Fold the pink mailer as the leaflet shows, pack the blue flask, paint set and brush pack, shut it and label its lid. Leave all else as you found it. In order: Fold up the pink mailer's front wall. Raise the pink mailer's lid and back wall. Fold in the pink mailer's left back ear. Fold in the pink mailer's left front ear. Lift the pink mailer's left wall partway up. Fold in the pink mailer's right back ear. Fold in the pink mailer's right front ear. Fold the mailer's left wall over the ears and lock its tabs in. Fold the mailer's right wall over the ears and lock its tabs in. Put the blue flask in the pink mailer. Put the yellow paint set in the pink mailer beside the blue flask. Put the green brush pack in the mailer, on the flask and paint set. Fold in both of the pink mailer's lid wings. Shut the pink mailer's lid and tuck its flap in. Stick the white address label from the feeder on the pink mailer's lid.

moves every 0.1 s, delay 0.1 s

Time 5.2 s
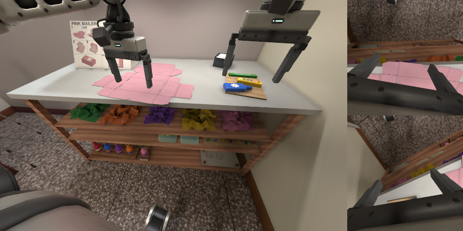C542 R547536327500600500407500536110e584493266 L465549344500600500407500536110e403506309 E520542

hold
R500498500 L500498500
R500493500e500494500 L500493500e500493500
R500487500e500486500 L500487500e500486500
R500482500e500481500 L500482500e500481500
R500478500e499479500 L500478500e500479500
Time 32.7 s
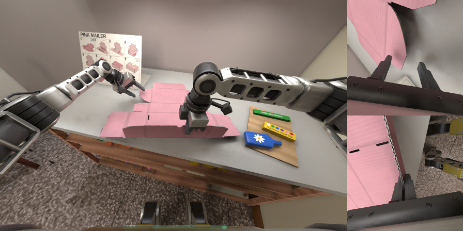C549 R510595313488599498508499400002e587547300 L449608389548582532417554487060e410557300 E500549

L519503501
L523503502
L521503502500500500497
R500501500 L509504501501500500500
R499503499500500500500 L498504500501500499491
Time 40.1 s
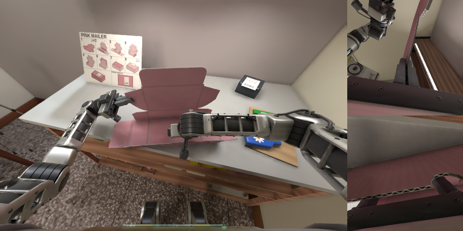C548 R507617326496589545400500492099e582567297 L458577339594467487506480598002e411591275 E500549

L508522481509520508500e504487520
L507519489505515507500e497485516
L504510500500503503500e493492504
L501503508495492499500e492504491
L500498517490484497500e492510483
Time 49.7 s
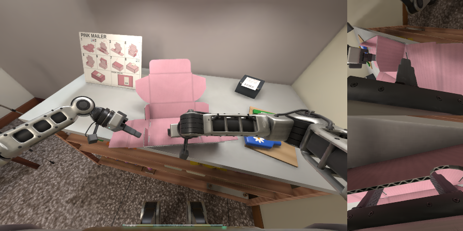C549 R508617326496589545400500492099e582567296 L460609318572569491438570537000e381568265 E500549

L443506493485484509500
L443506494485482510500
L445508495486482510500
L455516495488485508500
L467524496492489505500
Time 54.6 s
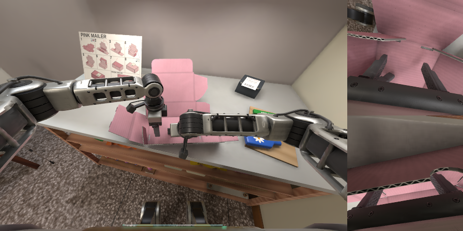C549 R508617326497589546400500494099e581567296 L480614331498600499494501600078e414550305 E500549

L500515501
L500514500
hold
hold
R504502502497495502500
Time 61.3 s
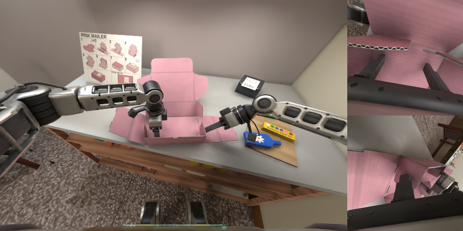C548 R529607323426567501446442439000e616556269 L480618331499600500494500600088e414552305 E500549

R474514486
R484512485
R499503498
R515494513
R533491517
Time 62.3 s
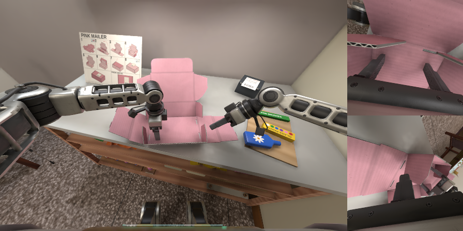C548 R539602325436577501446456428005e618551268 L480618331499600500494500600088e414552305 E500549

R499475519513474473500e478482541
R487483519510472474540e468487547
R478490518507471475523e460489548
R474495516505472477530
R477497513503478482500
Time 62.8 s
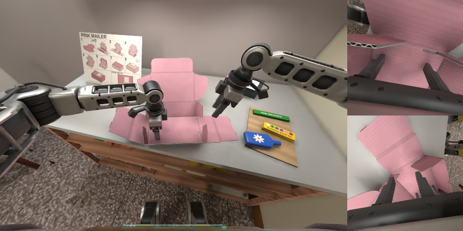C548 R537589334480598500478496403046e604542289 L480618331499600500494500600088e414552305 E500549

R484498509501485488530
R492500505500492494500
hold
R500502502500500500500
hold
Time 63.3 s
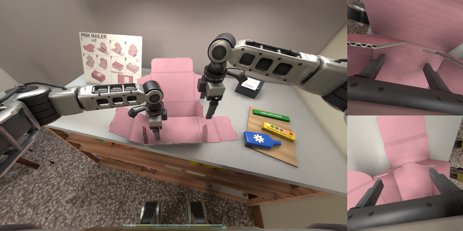C548 R530587338500600500503500400105e591539300 L480618331499600500494500600088e415552305 E500549

hold
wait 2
R501512503499503500500
R502522504498505500500
R501521503497504500500
R500516501497501500505
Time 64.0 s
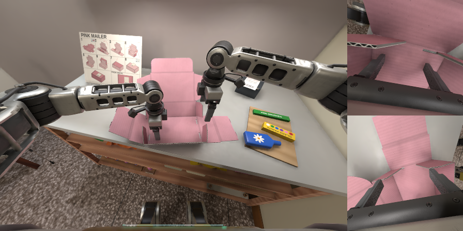C548 R530593338500600499498499400105e591541300 L480618331499600500494500600088e414552305 E500549

R499509496497498500500
R499504492498497500500
R499505491500497500500
R499507493502497500495
R498509496502497500500
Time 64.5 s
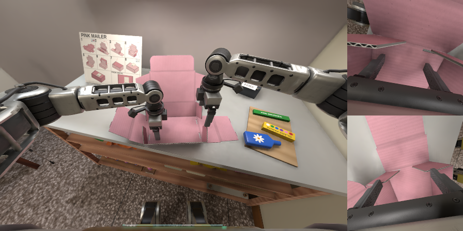C548 R530596335500600498501498400108e591543300 L480618331499600500494500600088e414552305 E500549

R497510499501498500482
R494512500500499500500
R491513501499500500477
R491517500
R493517500499501500481
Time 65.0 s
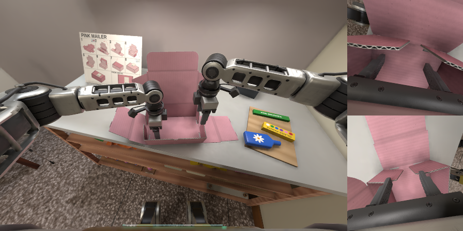C548 R526598335500600501504501400061e590544300 L480618332499600500494500600088e415552305 E500549

R497520500
R499518501498500500483
R500517500
hold
hold
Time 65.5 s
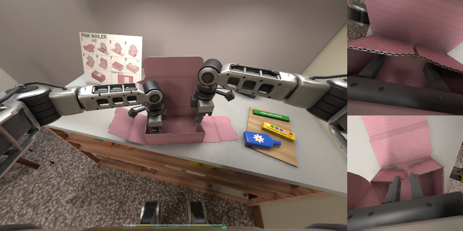C548 R524602335500600501503501400021e589546301 L480618332499600500494500600088e415552305 E500549

hold
L500502500
L500488500499500500494
L501466501499500500500
L498449501499498499476
L486449500499489495500e477476494
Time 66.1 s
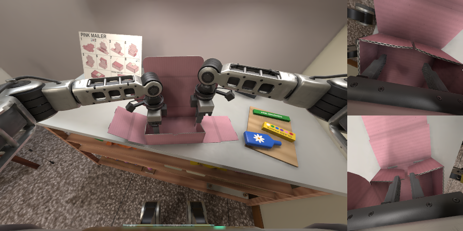C549 R524602334500600501503501400022e589546300 L480611331499600499494501600082e414549305 E500549

Re500500500 L471458499498480489476e459483481
L458472498496472483500e444493465
L450485497493466480486
L447490497489464479500
L447491497487465479494
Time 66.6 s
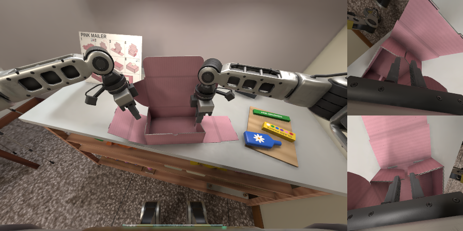C549 R524602334500600501503501400022e589545301 L459590330528596497450517585022e390542291 E500549

L447494497484466480500
L447499498481467480494
L452507499479469480500
L462515499477471480500
L486527500477474482500
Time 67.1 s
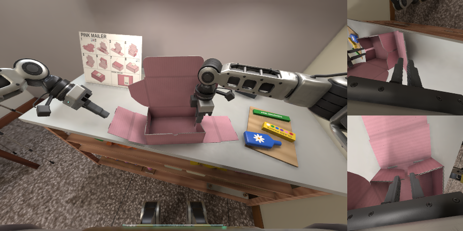C549 R524602334500600501503501400022e589545301 L431589328564576496427563528010e372542264 E500549

L509535501479478486500
L522529501486487492500
L523517501e504506508
L516508501e502500505
L506503501500500500500
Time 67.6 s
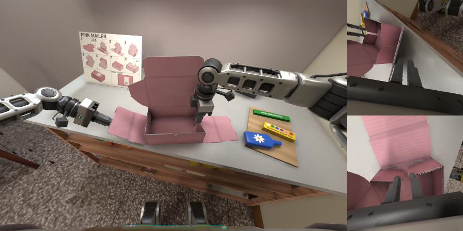C549 R524602334500600501503501400022e589545301 L437602328578563497437577492010e373548263 E500549

L501501501
hold
hold
L505496501500501507500
L511491501499501515500
L517486501498502524500
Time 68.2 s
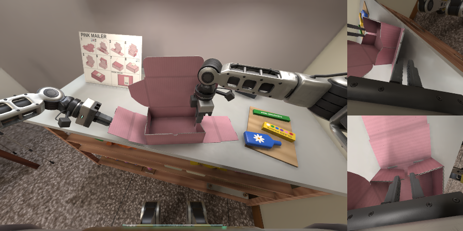C549 R524602334500600501503501400022e589545301 L438602328575566497434575492010e373547264 E500549

L522482501498503530507
L527481502500502531500
L530482503503501530517
L534486503504501528500
L535490503504501525517
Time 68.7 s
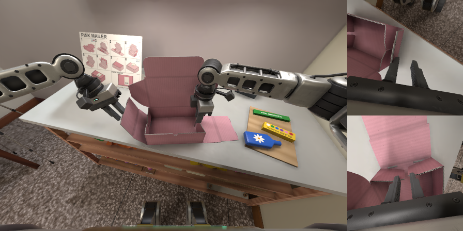C548 R524602334500600501503501400022e589545301 L450590329532595497405532495028e381540280 E500549

L535494503505500521500e541484542
L534499502505500516517e541487535
L529510502503500509500
L523521502501500502514
L516526501
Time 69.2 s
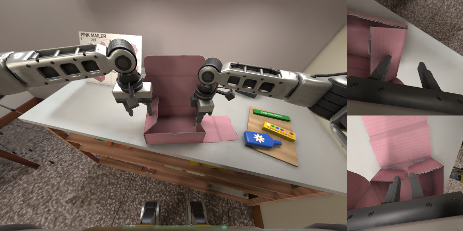C549 R524601334500600501503501400022e589545301 L467588329497600506400498496061e401534301 E500549

L512527501499500499506
L507525500
L503523501499500499496
L502523500
L500522501500500500487
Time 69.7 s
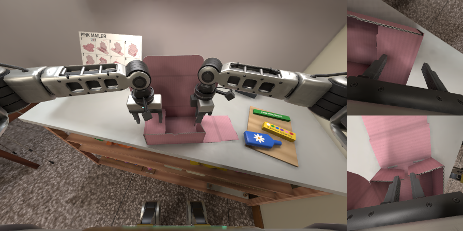C548 R524601334500600501503501400023e589545301 L473601329498600506400499496076e406541303 E500549

L497521503503500500500
L494519506508500501484
L494518510514500502500
L495515514519500501488
L496511513519501501500
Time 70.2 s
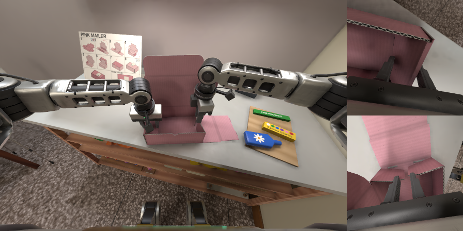C548 R524601334500600501503501400023e589545301 L472610332497598519400498496048e405545302 E500549

L496507511516501501493e497502497
L495504509510500500500
L492502507504500500491
L494502504
L498501503499500501480
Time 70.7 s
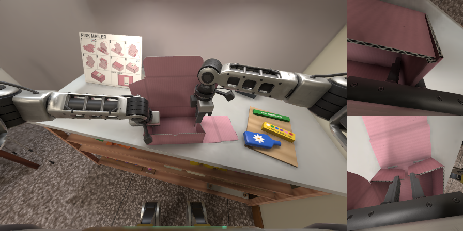C548 R524602334500600501503501400023e588545301 L469614337497591542400499497020e402548299 E500549

hold
hold
hold
L499501501500499501497
hold
hold
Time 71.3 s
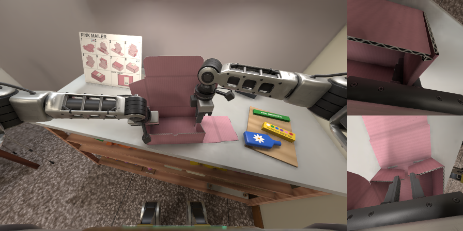C549 R524602334500600501503501400023e588545301 L469614337498591541400500497009e402548299 E500549

L500504501500499502508
L500507501
L500510501
L499513500499500501500
L499515500499500501506
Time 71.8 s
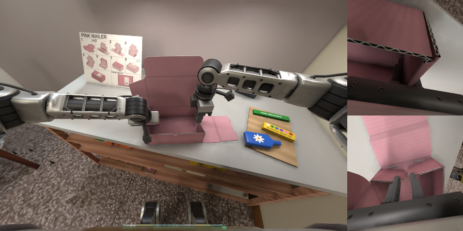C548 R524602334500600501503501400022e588546301 L469615337498591542400499497010e402548299 E500549

L499517500
hold
L499516501
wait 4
L499506501
L499499501501499502492
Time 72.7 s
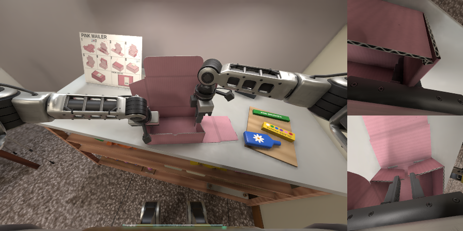C548 R524602335500600501503501400022e588546301 L469616337498591541400500497009e402549299 E500549

L500497501
hold
L500499502501500501504
hold
L500500502501500501490
hold
L499500501501500501507
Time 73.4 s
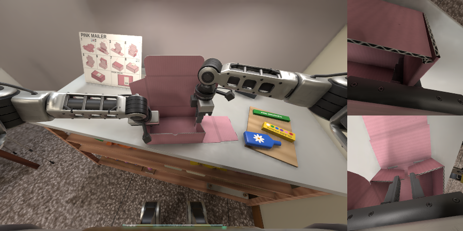C549 R524602334500600501503501400022e589545301 L469615337498592540400499497009e402548299 E500549

hold
L499502501
L499505501
L499508501
L499510501501499501500
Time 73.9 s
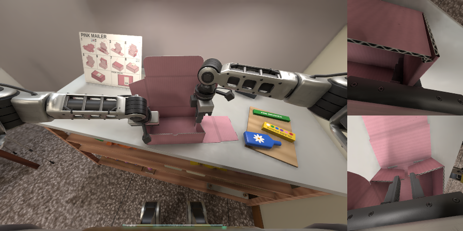C549 R524602334500600501503501400023e589545301 L469615337498592540400499497009e402548299 E500549

L499513501
L499517501
L499518501
hold
hold
L499507501e503500502
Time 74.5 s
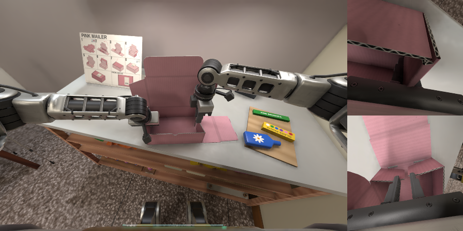C548 R524602335500600501503501400022e588546301 L469616337499591540400500497009e402549299 E500549

L499499501501499502492e502495503
L500497501
L500497501
L500499501501500501504
hold
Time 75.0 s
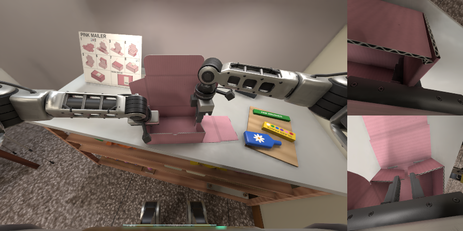C549 R524601334500600501503501400022e589545301 L469614337498592540400499497009e402547299 E500549

L500500501501500500490
hold
L500500502502500501507
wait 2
L499503502
L499508501501499501500
L499510501
L499513501
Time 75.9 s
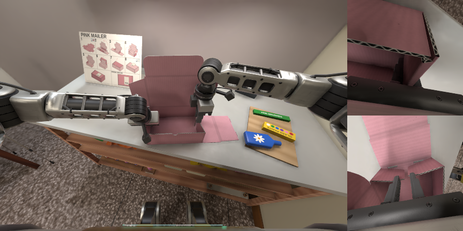C548 R524602334500600501503501400022e589545301 L469615337499591541400500497009e402548299 E500549

L499517501
L499520500
hold
L499519501
hold
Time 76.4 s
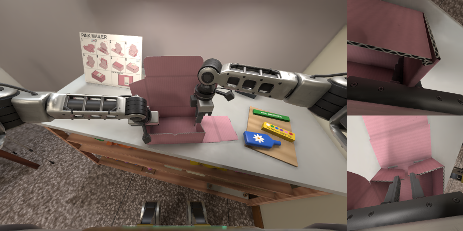C548 R524602335500600501503501400022e589545301 L469616337499591540400500497009e402548299 E500549

hold
L497508501501500502500
L495500501501500502492
L495498502
hold
L496499502501500501504
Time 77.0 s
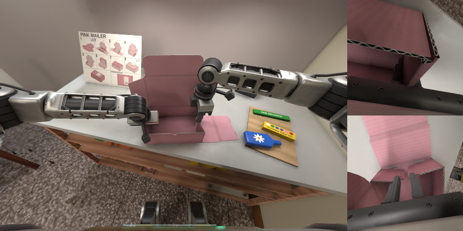C549 R524601334499600501503501400022e588545301 L469615337498592540400499497009e401548299 E500549

L496500502501500501490
hold
L496501501502500501506
hold
hold
L496504501
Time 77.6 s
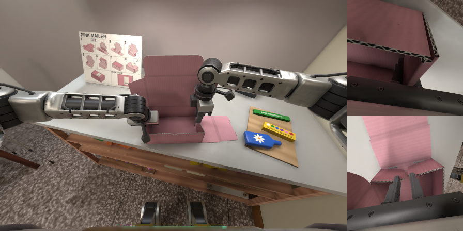C549 R524601334499600501503501400022e588545301 L468615337498592540400499497009e401548299 E500549

L496509501
L496511501
L496515501
L496516501
hold
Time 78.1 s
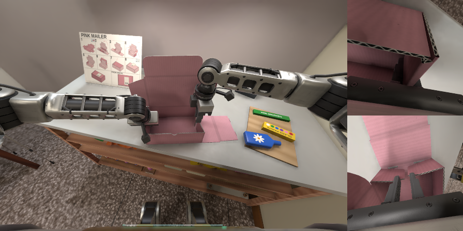C548 R524602335499600501503501400022e588545301 L468615337499591541400500498009e401548299 E500549

hold
L500502502500500500500
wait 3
L500501501500500500500
hold
hold
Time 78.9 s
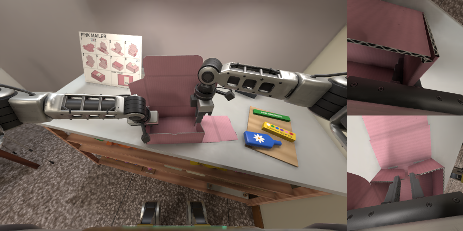C549 R524601334499600501503501400022e589545301 L469615337499592540400500497009e401548298 E500549

hold
hold
L500501501500500500521
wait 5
L500502501500500500486
hold
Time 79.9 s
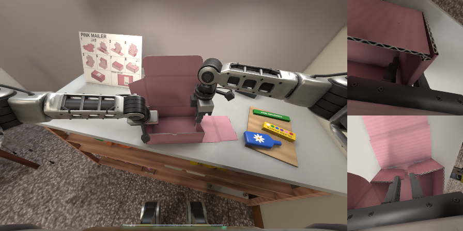C549 R524602334499600501503501400022e589545301 L469615337499592540400500498030e401548298 E500549

hold
hold
L499508501501500501500
L497517501502500502500
L495523500502500503500
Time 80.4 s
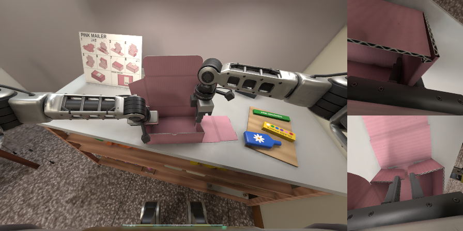C548 R524602335499600501503501400022e588545301 L469615337499591541400500498016e401549298 E500549

L495525500
L495526500501500502500
hold
L495525500502499503490
hold
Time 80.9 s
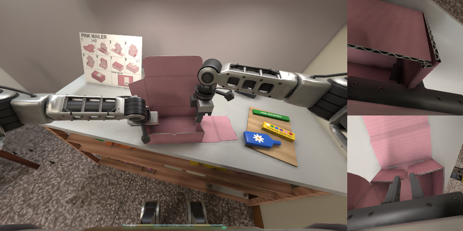C548 R524602335499600502503502400022e588546301 L468616338499591541400500498016e401549299 E500549

L495524501
hold
L495524501503500502497
L495524501503500502497
L495524501503500502497
L495524501503500502497
L495524501503500502497
L495524501503500502497
L495524501503500502497
L495521501503500502497
L495514501503500502497
R502509499 L496507501
R502507499 L496501501503500502505
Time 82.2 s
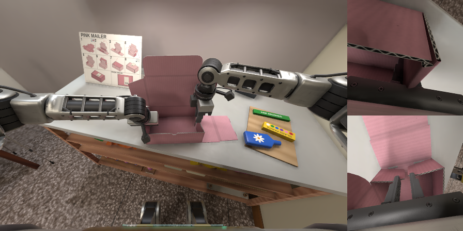C548 R524601334499600501503501400022e588545301 L468616337499591540400500498009e401549298 E500549

R502505499 L496498501504500502510
R502504499 L496498501
R502503499
hold
hold
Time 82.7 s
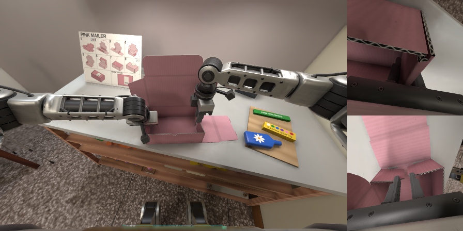C549 R524601334500600500503500400022e589545300 L468614337498590543400499497019e400549298 E500549

hold
hold
L499503500500500501492
hold
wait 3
L500502501500499500500
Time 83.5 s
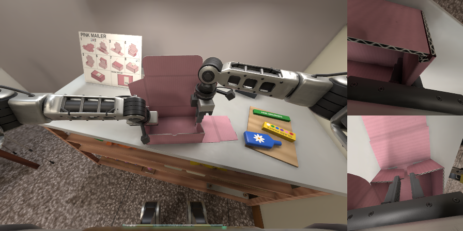C549 R525601334500600500503500400022e589545300 L468614337498590543400498498012e401549298 E500549

L503500501500499499505
L505499501
L505498500500500500521
L503499500
hold
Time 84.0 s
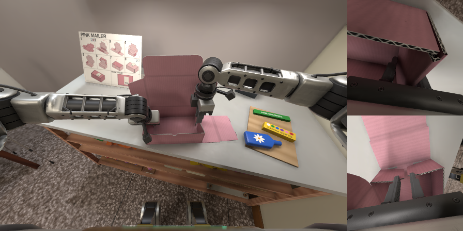C549 R525601334500600500503500400022e589545300 L470613337498590543400499497034e402549298 E500549

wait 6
R501503500
L499502500
R501502500 L495502500500500499500e495495498
L492501501e492495496
L494499502
L498500501
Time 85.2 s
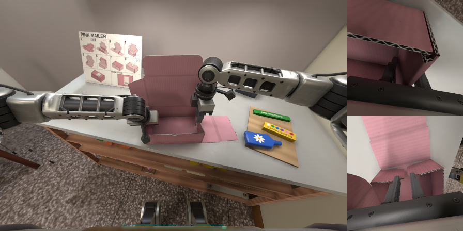C549 R525601334500600500503500400022e589545300 L468614337499590543400500497034e400548298 E500549

hold
L500500500500500500489
hold
hold
hold
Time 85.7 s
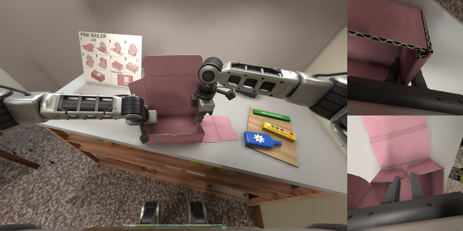C549 R525601334500600500503500400022e589545300 L468614337499590543400500497024e400548297 E500549

L500500500499500500476
hold
L499500500500500500500
hold
L500500500500500500497
hold
L500501501
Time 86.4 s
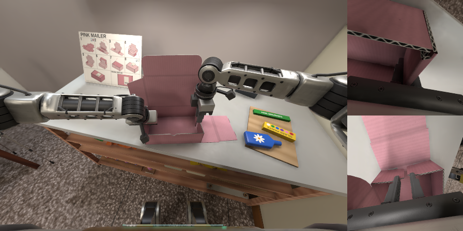C549 R525601334500600500503500400022e589545300 L468614337499591542400500497009e400548297 E500549

L500503501500500500508
L500506500
L500509500
L500512500
L500514500
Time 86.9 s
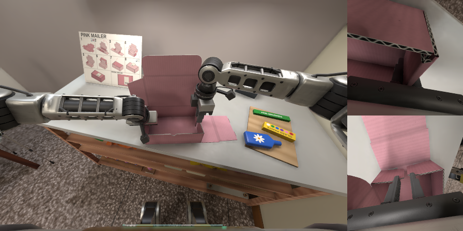C549 R525601334500600500503500400023e589545301 L468614337499590543400500497009e400548298 E500549

L500515500
L500514500
hold
hold
R503493500 L500506500
R506483500500501500504 L500501500
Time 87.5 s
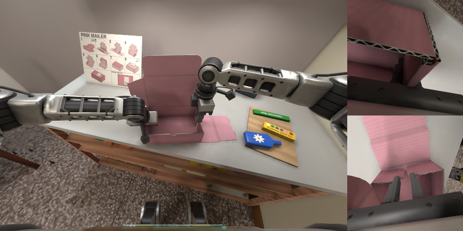C548 R525601334500600500503500400023e589545301 L468615337499591542400500497009e400549298 E500549

R511475501500505502500 L500499501
R519476500500511505508 L500499501501500500490
R529488499499522510500
R538501498497533515500
R543507498494538518500
